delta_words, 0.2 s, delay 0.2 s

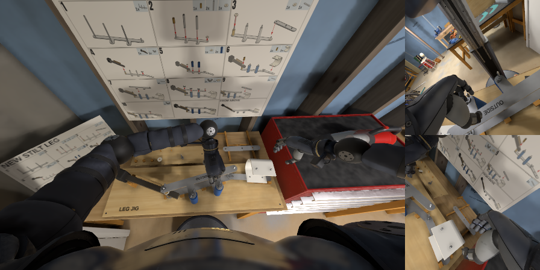R 347 526 276, -9 100 -1, -46 -3 89, 48, tips 15 15 124, 21 78 126, 4 78 125, -12 79 122, -28 81 110. L 30 590 211, -2 100 -1, -26 1 96, 27, tips 15 -18 124, 15 -76 125, 6 -44 75, -10 -40 66, -22 -40 59. Base. Camera 777, 0 81 59, 100 0 0

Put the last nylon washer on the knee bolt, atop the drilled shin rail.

R right 1 close 1i500500500m500499500l500500500 L left 73 down 25 away 41 tipnear 2 ccw 26 tipleft 3 close 1t500500500i500500500m500500500r500500500l500500500 B500500500
